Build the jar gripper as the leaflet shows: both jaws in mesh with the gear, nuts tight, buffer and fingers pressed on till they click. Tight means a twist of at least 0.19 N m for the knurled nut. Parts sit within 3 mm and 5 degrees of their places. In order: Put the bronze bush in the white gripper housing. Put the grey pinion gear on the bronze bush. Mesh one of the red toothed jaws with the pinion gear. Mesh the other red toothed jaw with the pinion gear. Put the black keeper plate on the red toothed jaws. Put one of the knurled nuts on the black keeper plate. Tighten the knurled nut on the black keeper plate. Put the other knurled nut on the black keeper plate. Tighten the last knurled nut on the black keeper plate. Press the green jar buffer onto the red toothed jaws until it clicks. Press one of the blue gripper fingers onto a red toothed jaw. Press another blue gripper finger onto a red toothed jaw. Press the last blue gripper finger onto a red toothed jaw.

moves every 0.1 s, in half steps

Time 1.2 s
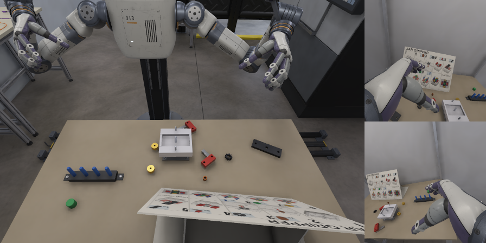C548 R401573387575562476475492403096t515488623i521606624m504606625r487607622l472604602e333616447 L553574363430561464469520593096t515512623i521394624m504394625r487393622l472396602e587615454

hold
Lm500502500
Li498500500m500519499r500511501l500502501
Li496500500m500544485r500542494l502524507
Li495500500m502556462r502564467l506554496
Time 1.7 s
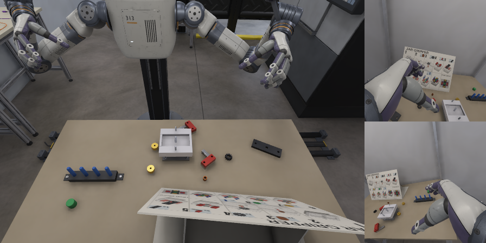C548 R401573387575562476475492403096t515488623i521606624m504606625r487607622l472604602e333616447 L553574363430561464469520593087t515512623i518395624m504426618r487421620l473410608e587615454

Lm502542456r503552448l507562468
Li498500500m502519468r502524454l504539454
Lr501504475l502512462
Lm500502493
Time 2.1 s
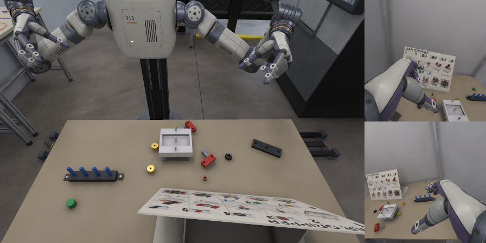C548 R401573387575562476475492403096t515488623i521606624m504606625r487607622l472604602e333616447 L553574363430561464469520593072t515512623i516395624m506456579r490460570l478461565e587615454

Lm500500495r500500498
Lr500500498l500500498
Ri501500500r500489501l500498501
Ri502500500m501500500r500458494l502476507
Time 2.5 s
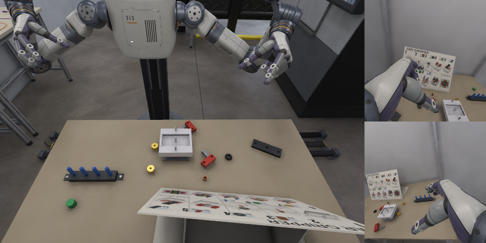C548 R401573387575562476475492403096t515488623i521606624m504606625r487605622l472604602e333616447 L553574363430561464469520593072t515512623i516395624m506456574r490460566l478461560e587615454

Rm502500500r502436467l506446496
Rm502500500r503448447l507438468
Ri501500500r502475456l504461454
Rl502488462
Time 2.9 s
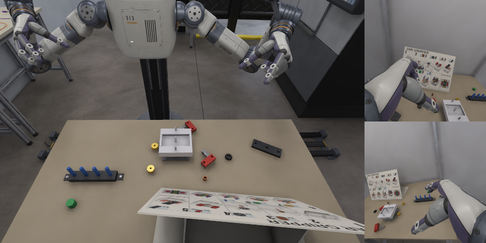C548 R401573387575562476475492403096t515488623i523605624m506606625r490540572l478538570e333616447 L553574363430561464469520593072t515512623i516395624m506456574r490460566l478461560e587615454

hold
Rr500501495l501500494 Lt500499500i500501500
Rl500500498 L496508495502506494500t500488501i499511501
L490520483506516487500
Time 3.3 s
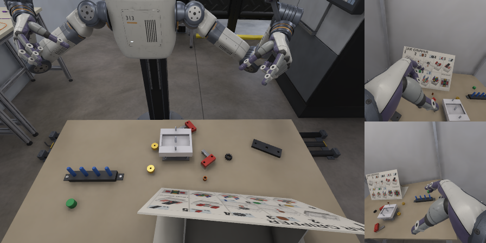C548 R401573387575562476475492403096t515488623i524605624m506606625r490540567l479539560e333616447 L552575362430563466473520594062t515506624i515401625m506456574r490460566l478461560e587615454

L481534470508526477500t500485501i500515501
L475546462510534468500t500487500i500514500
L471554457509538462500t500486500i500513500
L467556456505540460500t500487500i500512500
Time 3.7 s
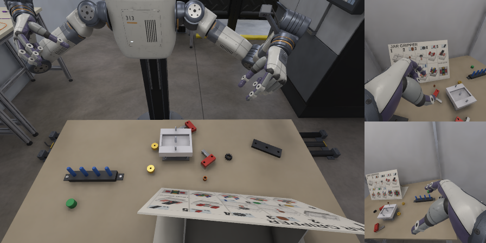C548 R401573387575562476475492403096t515488623i524605624m506606625r490540567l478539560e333616447 L548584356439578484497517598040t515491624i515417625m506456574r490460566l478461560e587609446

L465558455503542461500t500488500i500513500
L464560454498542460500t500490500i500512500
L464560454495542461500t500491500i500505500
L463560455491542460500t500498500i500504500
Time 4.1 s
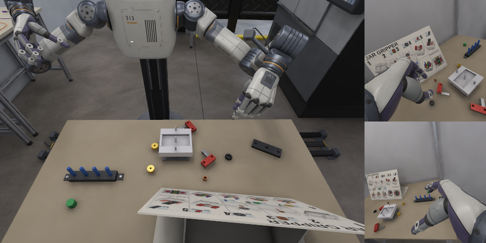C548 R401573386575562476475492403096t515488623i524605624m506606625r490540567l478539560e333616447 L542597347461592500530513594020t515478624i515429625m506456574r490460566l478461560e581607433

L463560458487542462500t500498500
L465560459484542463500t500499500i500504500
L466560460483542464500t501490498i501511498m500500498r500499498l501500498
L466562460479544467500t500496499i500504499m501500500r500499500l501500499
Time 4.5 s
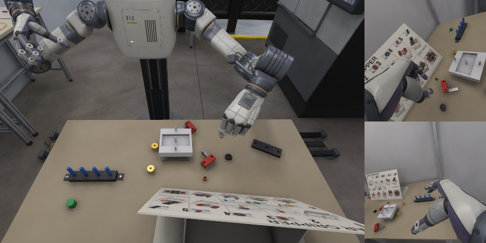C548 R401573387575562476475492403096t515488623i524605624m506606625r490540567l478539560e333616447 L536609339486599498560510579015t515475624i516434625m506456574r490460566l478461560e574607424

L467564463477544470500t499500500i500498500m500500501
L469564464474544470500t499504501i499494501r500500501l500500501
L471562468470542473500
L472564469469544474500
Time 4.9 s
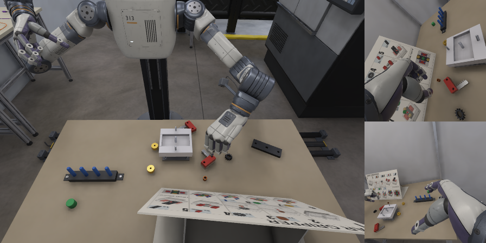C548 R401573386575562476475492403096t515488623i524605624m506606625r490540567l478539560e333616447 L529624330506598479585506552016t515475624i515432625m506456575r490460566l479461560e568610421

L473566472469544479500
L477564473467544480500
L480564477468542483500
L483558479467540488500
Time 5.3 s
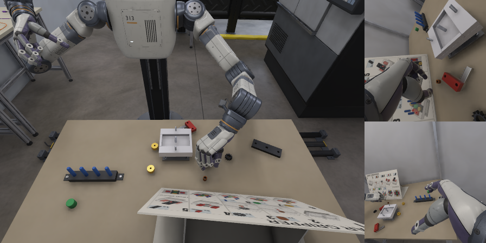C548 R401573386575562476475492403096t515488623i524605624m506606625r490540567l478539560e333616447 L525637323509589456597502523016t515475624i515432625m506456575r490460566l479461560e565616422

L487550484472534491500
L492538490477526494500
L494522494485516497500
hold
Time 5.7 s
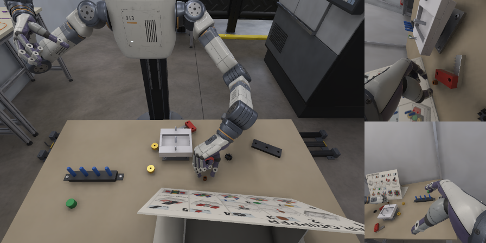C548 R401573386575562476475492403096t515488623i524605624m506606625r490540567l478539560e333616447 L523643321503582443600500506016t515475624i515432625m506456575r490460566l479461560e563620424

hold
L502502501500502500500t500498500
L504510501501512498500t500494500i500504500
L504520501501520498500
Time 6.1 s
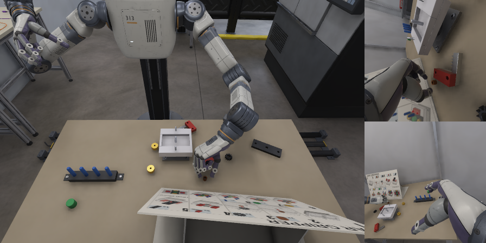C548 R401573387575562476475492403096t515488623i524605624m506606625r490540567l478539560e333616447 L523645321501582443600500501012t515472624i515433625m506456575r490460566l479461560e563620423

L503528499500518500500t500495500i500504500
L500530500500510500500t500496500i500504500
L500520500t500496500i500504500
L500508500t500496500i500505500
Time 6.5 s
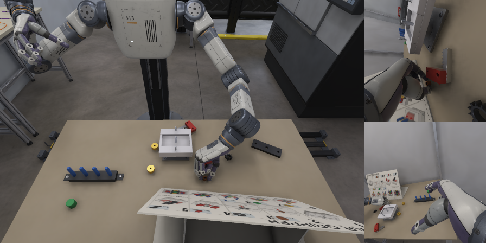C548 R401573387575562476475492403096t515488623i524605624m506606625r490540567l478539560e333616447 L523649321497582443600500494005t515467624i515438625m506456575r490460566l479461560e562621422

Lt500496500i500505500
Lt500496500i501505500
Lt500498499i500503499
Lt501493497i501508497m500500498r500500499l500500499
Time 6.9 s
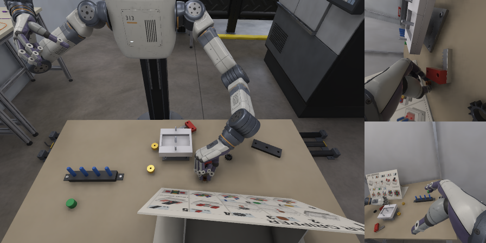C548 R401573387575562476475492403096t515488623i524605624m506606625r490540567l478539560e333616447 L523649321497582442600500494002t515465625i515439626m506456575r490460566l479461560e562621422

Lt501488495i502513495m500500497r500500497l501500497
Lt502486495i503515495
Lm500500497r500500497
L499490502m500500497r500500497l501500498
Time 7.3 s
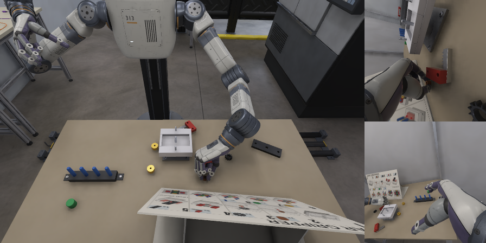C548 R401573387575562476475492403096t515488623i524605624m506606625r490540567l478539560e333616447 L523649321497582442600500495000t515464624i516440625m506456572r490460563l479461557e562621422

L498466503502498501500i502514495m500500497l500500498
L488436514500492500500t501489497i501511496m500500497r500500497l500500498
L474416528500488500500t501494499i500507498m500500497r500500497l500500498
L459416547500486500500t500495499i500505498m500500497l500499498
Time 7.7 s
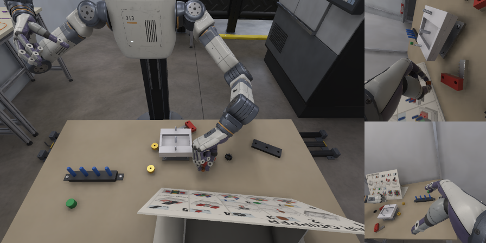C548 R401573387575562476475492403096t515488623i524605624m506606625r490540567l478539560e333616447 L520636325500582443600500500002t515465624i516441625m506456567r490460559l479461554e564619423

L447426561500486500500t501494498m500500497r500499498
L437440571500486500500
L433452578500486500500r499498499l500499499
L432466579502486501500t501493498i501507498
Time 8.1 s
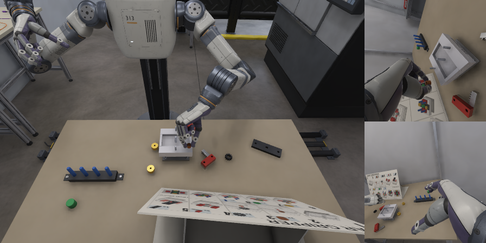C548 R401573386575562476475492403096t515488623i524605624m506606625r490540567l478539560e333616447 L507624340507582443599499511002t515464624i516440625m506456565r490458558l478459553e568619427

L433486578502486501500t501492498i502509498m500499499r500499499l500499499
L444506561502488501500t501490497i502510497m500499498r500499499
L465524537500490500500t501489497i502512496l500499499
L484528516t501491497i501510496r500499499
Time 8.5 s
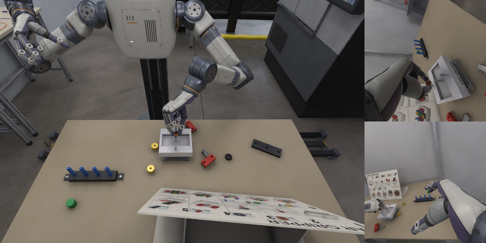C548 R401573387575562476475492403096t515488623i524605624m506606625r490540567l478539560e333616447 L498626350511582444598499519002t515464624i516441625m506455563r490457557l478458552e568622429

Lt500495498i500506498
L500504500502500501500m500500501l501501500
Li501505499r500500501l501501501
L500500500t501494499
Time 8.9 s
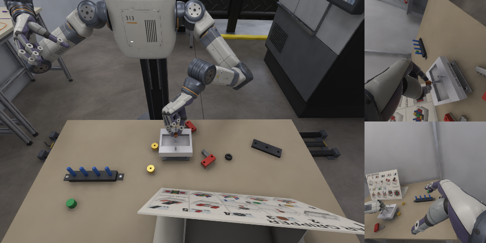C548 R401573387575562476475492403096t515488623i524605624m506606625r490540567l478539560e333616447 L498627351511582444598500519002t515465624i516440625m506455564r490457557l478459552e568623430

hold
L500506500
L500510500
L500514500
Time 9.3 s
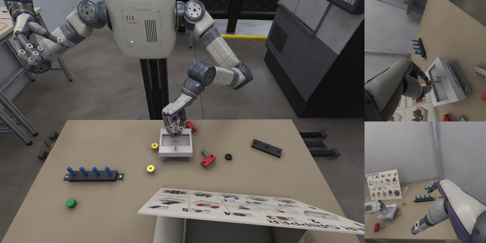C548 R401573387575562476475492403096t515488623i524605624m506606625r490540567l478539560e333616447 L497628351511582444598500519002t515464624i516440626m506455564r490457557l479459552e568623431

L500514500
hold
hold
L500500500
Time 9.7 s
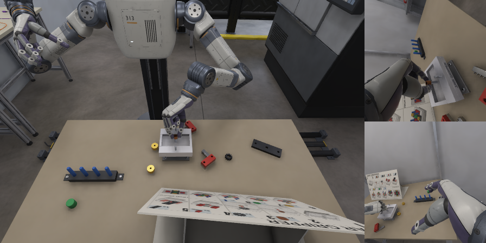C548 R401573386575562476475492403096t515488623i524605624m506606625r490540567l478539560e333616447 L497630351511582444598500519002t515464624i516440626m506455564r490457557l479459552e568624431

hold
hold
L500516500
L500530500t500496499i500505499m500500501
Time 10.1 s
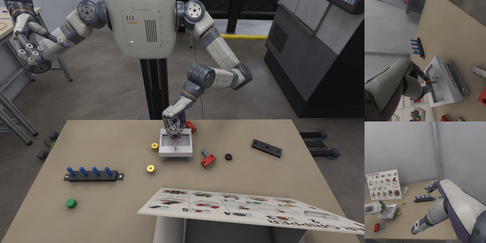C548 R401573387575562476475492403096t515488623i524605624m506606625r490540567l478539560e333616447 L497632351511582444598500519002t515465624i516440626m506455564r490457557l479459552e568624432

L500534500t500499500i500502500
L500526500t500501500i500499500m500500499
L500514500t500503500i500497500m500500499
Lt500505500i500495500
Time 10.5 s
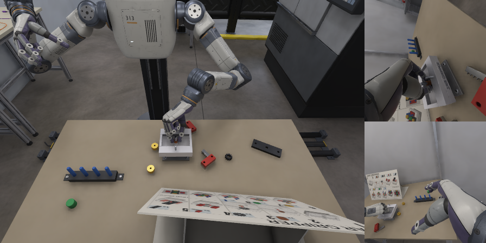C548 R401573387575562476475492403096t515488623i524605624m506606625r490540567l478539560e333616447 L497636351511582444598500519005t515467624i516439626m506455564r490457557l479459552e568626434

Lt500506500i499494500m500499503r500500502l500502502
Li499494500m500501507r500503504l501502503
Li499495500m500501504r500503504l500502506
Li499497499m500503505r500501503
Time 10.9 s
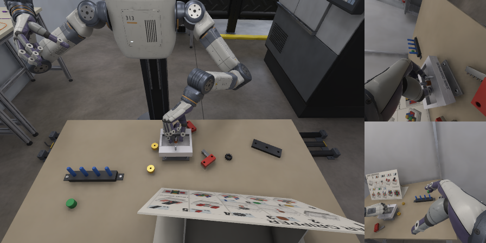C548 R401573387575562476475492403096t515488623i524605624m506606625r490540567l478539560e333616447 L497636351511582444598500519013t515472624i515432626m507456569r490460561l479461557e568626434

Lm500501504r500500502l500500503
L500490500i500501500m500501504r500500502l500500502
L500468500i500502500r500500502
L515452496500492500500t500509500i500494501m500499502r500500502
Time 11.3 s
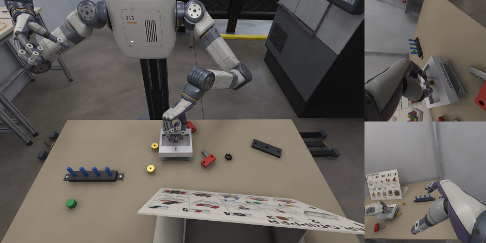C548 R401573386575562476475492403096t515488623i524605624m506606625r490540567l478539560e333616447 L497634351511582444598500519012t515472624i515432625m507457573r490460564l478461559e568625433

L540448491500478500500i500494500r500500502
L567466487500468500500t500507500
L588490485500464500500
L600512481500462500500
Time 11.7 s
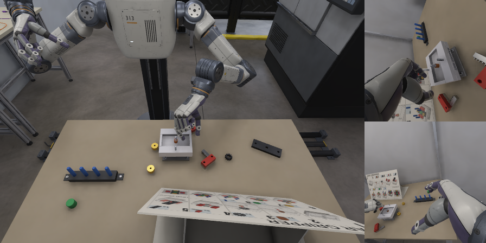C548 R401573387575562476475492403096t515488623i524605624m506606625r490540567l478539560e333616447 L513627348523582448591500541024t515480625i515426625m507456574r490460565l478461559e572622434

L601524479500464500500
L597532481500466500500
L594536482500466500500
L590544481500464500500
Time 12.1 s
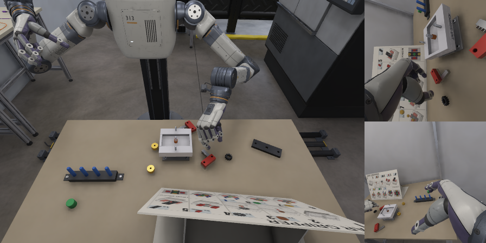C548 R401573387575562476475492403096t515488623i524605624m506606625r490540567l478539560e333616447 L533634344535583456579500562024t515481625i515426625m507456574r490460566l478461559e578621442

L582548483500466500500
L567548487500472500500
L544538491500478500500
L525526495500486500500
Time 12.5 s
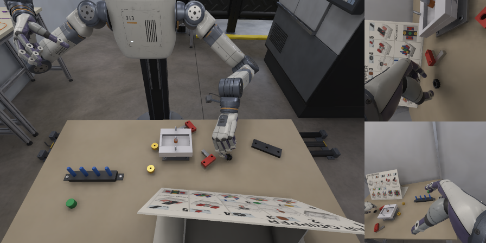C548 R401573387575562476475492403096t515488623i524605624m506606625r490540567l478539560e333616447 L546643342542583463566500575024t515481625i515426625m507456574r490460566l478461559e579623446

L508512498
hold
L500500500
hold
L500502500t500494500i500505500
L500514500
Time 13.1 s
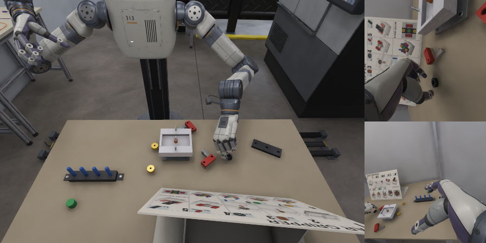C548 R401573387575562476475492403096t515488623i524605624m506606625r490540567l478539560e333616447 L546644342542583464565500576023t515480625i515427625m507456574r490460566l478461559e578624447

L498526499t500494500i500505500
L498530499t500495500i500505500
L500526500t500496500i500505500
L500516500t500495500i500505500
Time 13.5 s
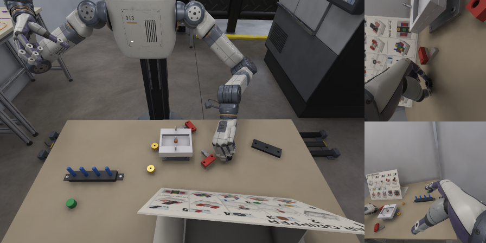C548 R401573386575562476475492403096t515488623i524605624m506606625r490540567l478539560e333616447 L546649342542583464565500576013t515473625i515433625m507456574r490460566l478461559e578625448

L500506500t500499500i500501500
Lt501492498i501507498m500500499l501500499
Lt503485495i503515495m500500497r500500497l501499497
Lt503480493i503520493
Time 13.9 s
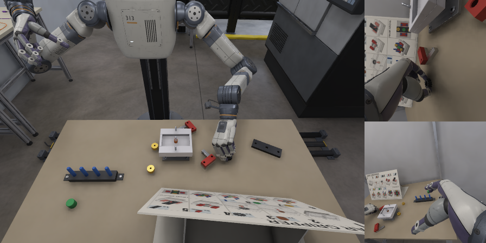C548 R401573387575562476475492403096t515488623i524605624m506606625r490540567l478539560e333616447 L546649342542583464565500576010t514471624i515435625m507456572r490460564l479461558e578626448

Lm500500497r500500497
Lt503481494m500500497r500500497l500500498
Lm500500497l500500498
Lm500500497r500500497l500500498
L500490500501502498500m500500497r500500497l501499498
